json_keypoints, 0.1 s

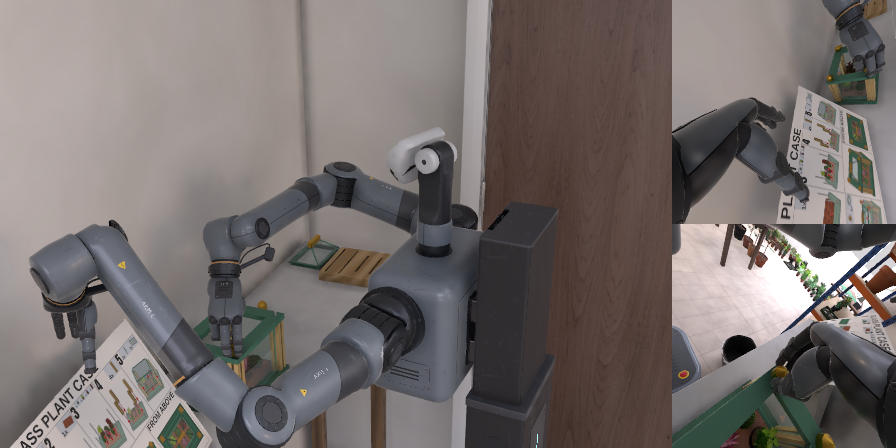R 394 182 173, 1 0 -100, -49 87 0, 17, tips 17 28 124, 25 61 125, 6 61 125, -14 42 56. L 449 500 334, 1 -1 -100, -76 64 -1, 96, tips 17 13 122, 29 -106 123, 6 -107 125, -18 -107 121. Camera -452 1289 1015, 44 -81 -39, -88 -47 -3
{"right": {"points": [392.5, 181.7, 292.9, 402.9, 166.0, 173.0, 385.0, 197.9, 172.8], "thumb": [17.2, 27.8, 123.6], "index": [24.8, 61.3, 124.6], "middle": [5.6, 60.6, 124.8], "ring": [-13.5, 42.3, 56.4]}, "left": {"points": [448.6, 500.3, 453.7, 405.1, 536.9, 333.1, 493.8, 462.2, 334.3], "thumb": [16.9, 12.7, 121.9], "index": [29.1, -106.0, 123.5], "middle": [5.6, -106.9, 124.6], "ring": [-18.0, -107.0, 121.0]}}

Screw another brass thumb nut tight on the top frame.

{"right": {"points": [393.8, 182.9, 291.7, 398.6, 171.7, 171.9, 391.3, 191.9, 171.6], "thumb": [17.2, 41.8, 120.6], "index": [23.9, 55.1, 122.7], "middle": [5.6, 54.6, 121.8], "ring": [-13.5, 43.2, 56.4]}, "left": {"points": [448.7, 500.7, 453.4, 405.2, 537.3, 332.9, 493.9, 462.6, 334.0]}}
